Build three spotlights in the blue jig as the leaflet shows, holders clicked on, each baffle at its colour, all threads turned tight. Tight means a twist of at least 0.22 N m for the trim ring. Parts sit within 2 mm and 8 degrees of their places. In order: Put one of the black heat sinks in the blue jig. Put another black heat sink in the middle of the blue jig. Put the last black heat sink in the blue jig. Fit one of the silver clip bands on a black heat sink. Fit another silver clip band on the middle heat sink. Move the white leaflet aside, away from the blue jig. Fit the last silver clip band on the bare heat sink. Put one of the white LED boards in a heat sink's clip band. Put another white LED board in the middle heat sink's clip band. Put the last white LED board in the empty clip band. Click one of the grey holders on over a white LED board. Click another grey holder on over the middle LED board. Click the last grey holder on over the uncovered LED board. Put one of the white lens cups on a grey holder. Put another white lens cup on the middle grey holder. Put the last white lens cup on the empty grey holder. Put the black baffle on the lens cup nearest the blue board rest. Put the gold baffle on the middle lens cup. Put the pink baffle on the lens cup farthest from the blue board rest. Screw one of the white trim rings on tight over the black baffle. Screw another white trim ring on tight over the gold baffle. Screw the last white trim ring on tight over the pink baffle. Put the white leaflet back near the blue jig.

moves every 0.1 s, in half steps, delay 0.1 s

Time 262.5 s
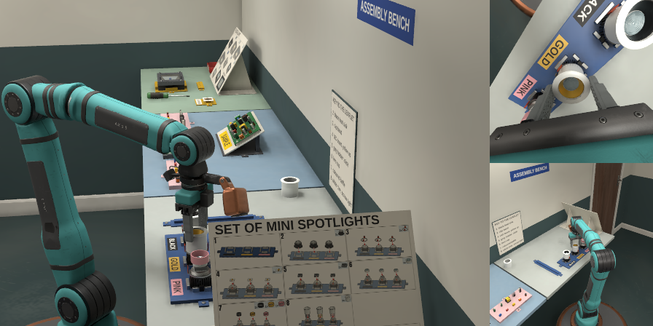C519 R463691671501600501562499578059

R497500500498636501500
R497500500499636502500
R497500501499636502500
R498500501501638502500
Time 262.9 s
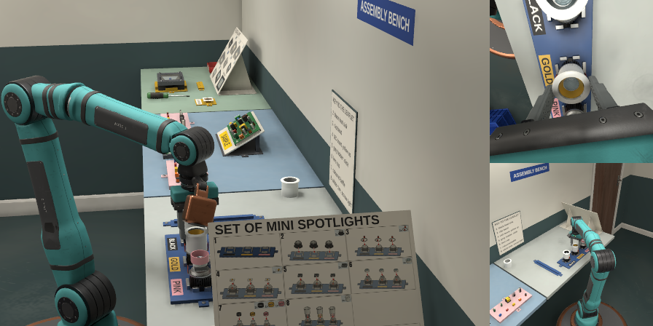C519 R463691671501600500598499518059

R498500502502638502500
R498500500502638502500
R498500501501636502500
R498500501501636502500
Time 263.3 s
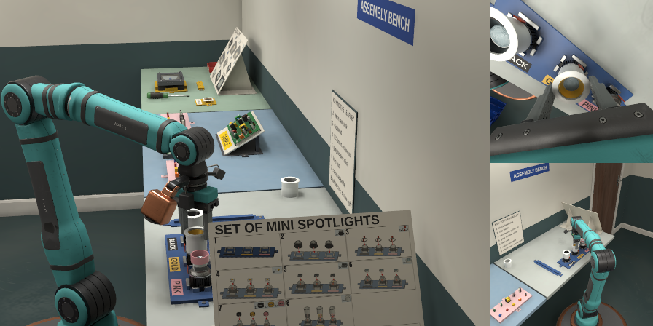C519 R463691671501600500573499432059

R499500501501636501500
R497500500503636500500
R497500501503636499500
R498498502502612500500
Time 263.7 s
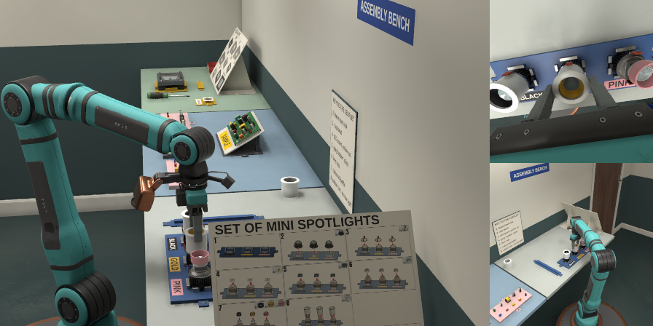C519 R463691671500600499510499400059

R498498500502570500500
R498498500
hold
hold
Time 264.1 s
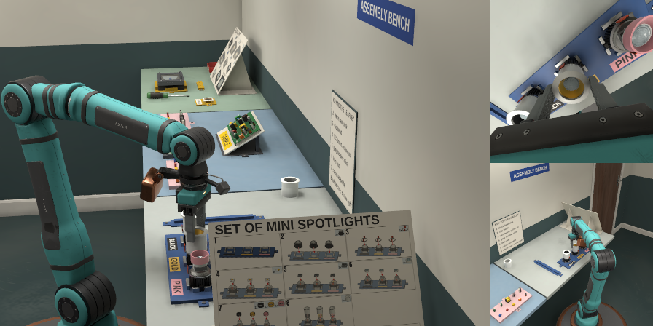C519 R463691671500600500470500405059

hold
R498498501502500499511
hold
hold
R498498501
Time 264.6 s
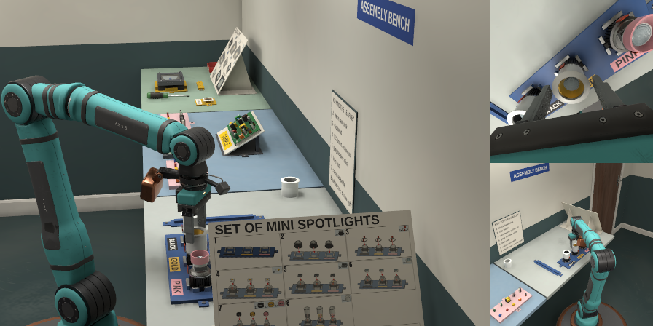C519 R463691671500600500469500405070

R498498501500492500500
R498498501500458500500
R498498501500418500500
R498498500500390500500
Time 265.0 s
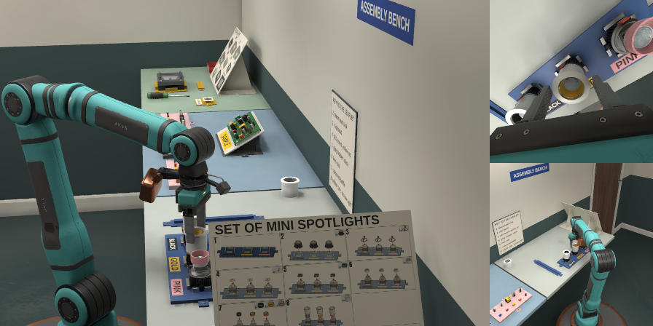C519 R463691671500600500476500403070

R498498500498380500500
R498498500498376500500
R498498499498376499500
R497498501500376500500
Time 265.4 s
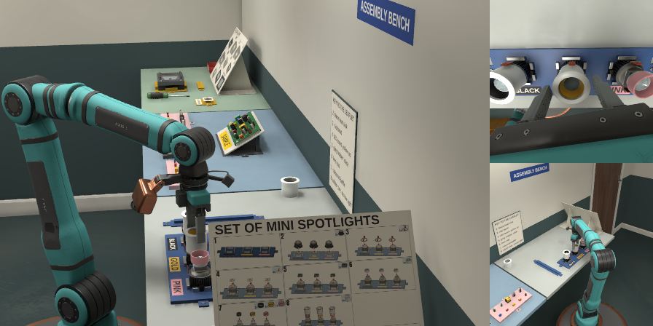C519 R463691671500600500552500414070

R497498500500376500500
R499498501500376500500
R498498501499376498500
R498498501499376498500
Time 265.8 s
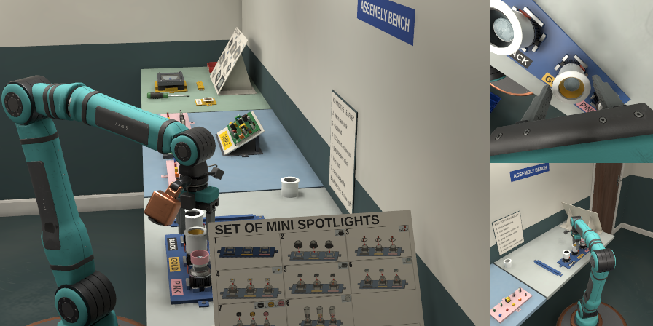C519 R463691671499600500593501464070

R498498500500376498500
R498498500500376498500
R498498500500376500500
R498498499500376500500
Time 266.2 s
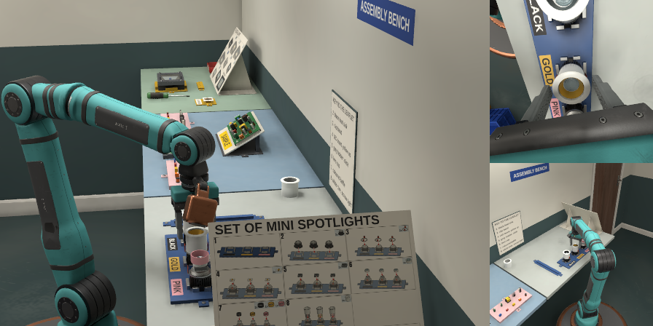C519 R463691671500600500593500537070

R497498501500384500500
R497498500501418499500
hold
hold
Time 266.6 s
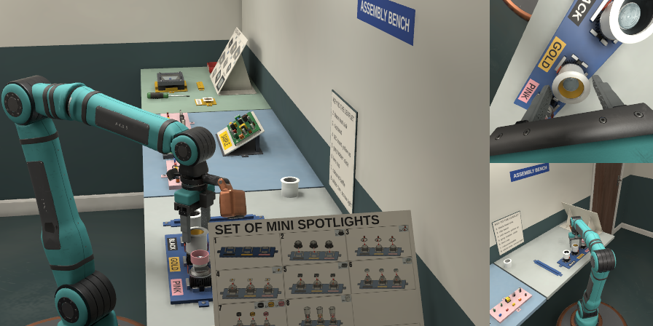C519 R463691671500600500546500589070

R498498501500498500500
hold
R498498501500500500481
hold
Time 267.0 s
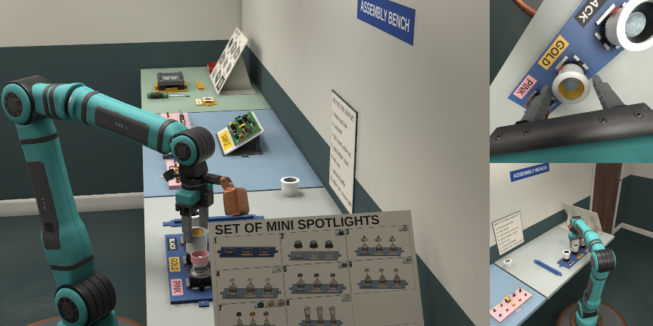C519 R463691671500600500543500590070

R497500499
hold
R498500501500508500500
R498500501500544500500
R500500500500586500504
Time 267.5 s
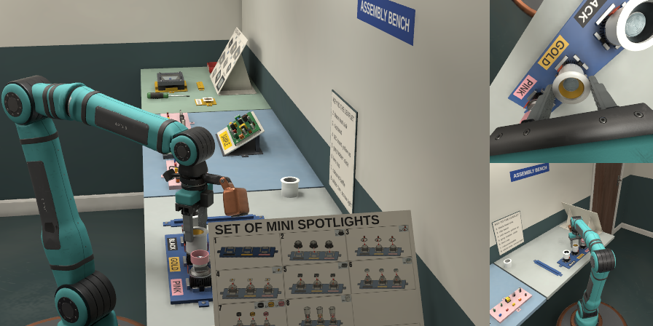C519 R463691671500600500546500589058

R499500498500616500500
R499500498500626500500
R498500499500628500500
R498500499500630500500
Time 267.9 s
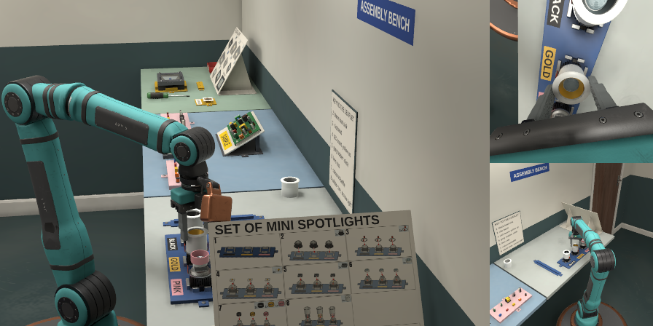C519 R463691671500600501591500541057

R498500499500630500500
R498500500500630502500
R498500500500630502500
R498500501501626502500
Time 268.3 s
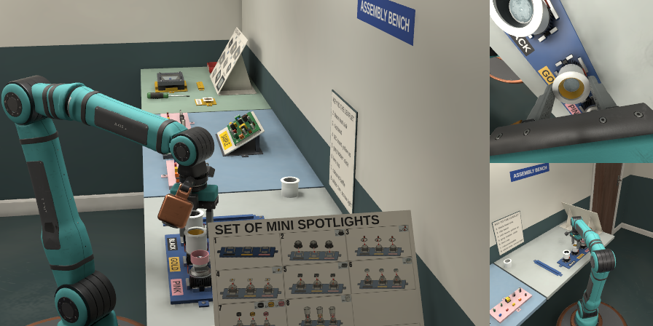C519 R463691671501600500593500464057

R497498499500606500500
R497498500500582500500
R497498500501564501500
R497498500502558501500
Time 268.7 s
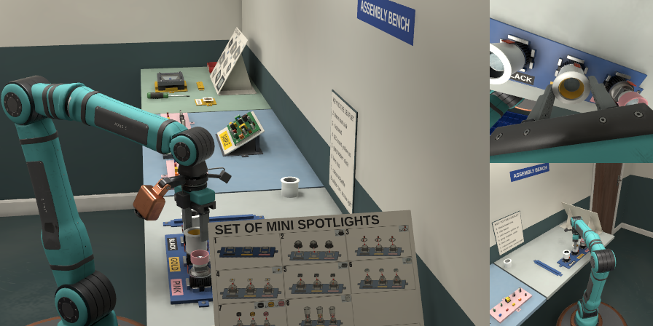C519 R463691671501600500560499420057

R497498501502556501500
R497498501500552500500
R497498501500536500500
R497498501500520500500
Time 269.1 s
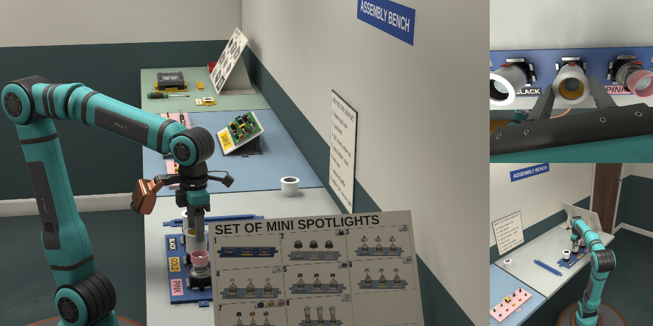C519 R463691671500600500530500405057

hold
hold
hold
R498498500500504500513
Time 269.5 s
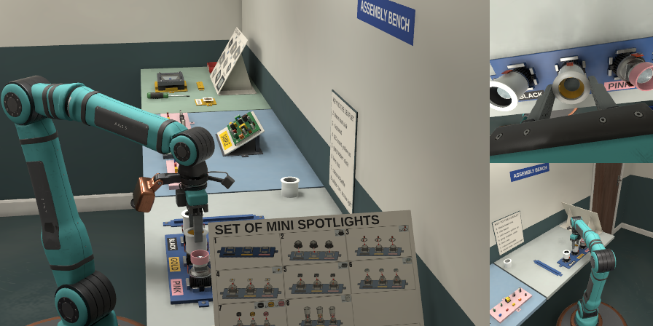C519 R463691671500600500523500403057

hold
hold
hold
hold
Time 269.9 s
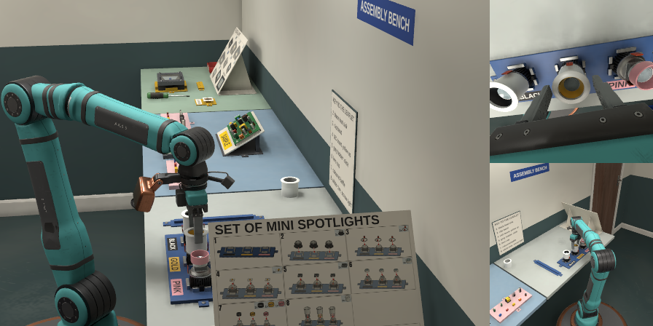C519 R463691671500600500521500402070

hold
R498482502
R501464506
R512452527500496500500
R527454555502492500500
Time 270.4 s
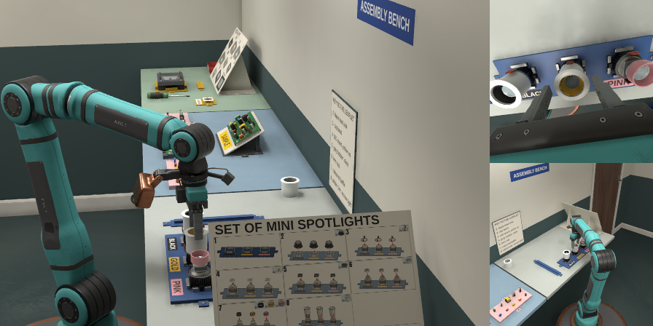C519 R463688671500600500521500402070

R545466584502484500500
R555478605500474500506
R563490617500466500500
R564496622501460498500
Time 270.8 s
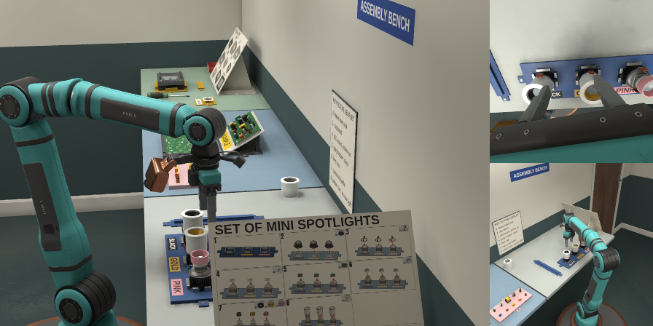C519 R473682688500600499534499406076

R564502619503456499500
R561506617503454499500
R559508613503452499500
R556510608503452499500
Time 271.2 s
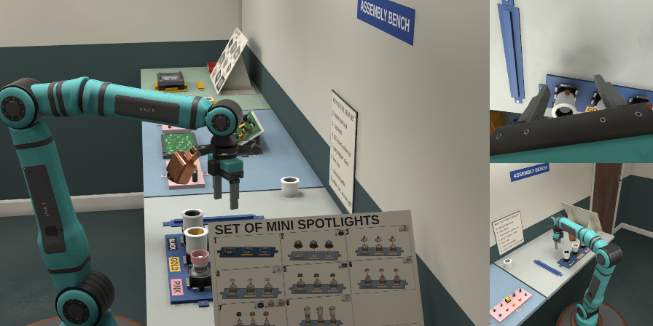C519 R482683706500600499555500416076

R554510604503452500500
R553510603503452500500
R551510600501452499500
R551512600501452499500
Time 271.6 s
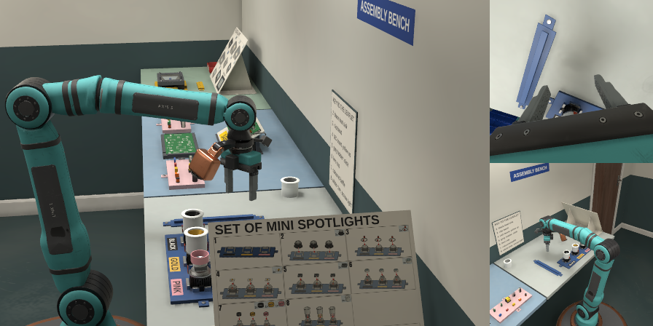C519 R492685724499600500576500435076

R552512597502452499500
R553512597502452499500
R552512600502452499500
R552512601502452499500
